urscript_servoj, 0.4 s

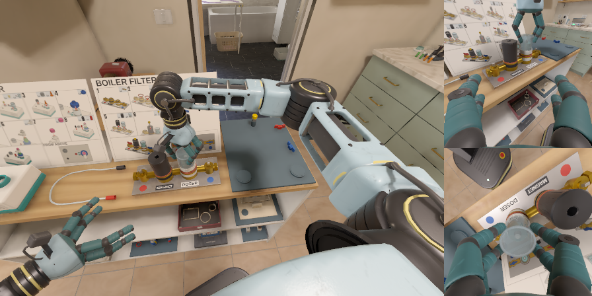R joints 87 29 -85 94 -93 94 -155, 482 -85 118, 0 0 -100, 77 63 0, 37, tips 19 -26 131, 19 26 130, -19 27 130, -19 -27 131. L joints -28 17 15 136 83 -67 31, 380 146 99, 50 -81 -31, -85 -52 0, 112, tips 19 66 131, 19 -66 131, -19 -66 131, -19 66 131. Torso joints 695. Base. Head -27 49. Camera 122 -35 542, 59 -30 -75, -45 -89 0
servoj([1.5105, 0.5127, -1.4775, 1.6397, -1.6219, 1.6374, -2.7060]) # right
rq_move(172) # right
set_thumb([0.019, -0.026, 0.131]) # right
set_index([0.019, 0.026, 0.130]) # right
set_middle([-0.019, 0.027, 0.130]) # right
set_ring([-0.019, -0.027, 0.131]) # right
servoj([-0.4854, 0.2951, 0.2672, 2.3651, 1.4448, -1.1685, 0.5441]) # left
rq_move(0) # left
set_thumb([0.019, 0.066, 0.131]) # left
set_index([0.019, -0.066, 0.131]) # left
set_middle([-0.019, -0.066, 0.131]) # left
set_ring([-0.019, 0.066, 0.131]) # left
set_torso([0.695])
set_base([0.000, 0.000, 0.0000])
set_head([-0.4695, 0.8510])

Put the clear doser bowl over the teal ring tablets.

servoj([1.5000, 0.5134, -1.4842, 1.6372, -1.6311, 1.6261, -2.7094]) # right
rq_move(206) # right
set_thumb([0.018, -0.018, 0.129]) # right
set_index([0.019, 0.010, 0.125]) # right
set_middle([-0.019, 0.010, 0.125]) # right
set_ring([-0.019, -0.010, 0.126]) # right
servoj([-0.4816, 0.2963, 0.2657, 2.3624, 1.4438, -1.1687, 0.5461]) # left
set_base([0.000, 0.000, 0.0002])
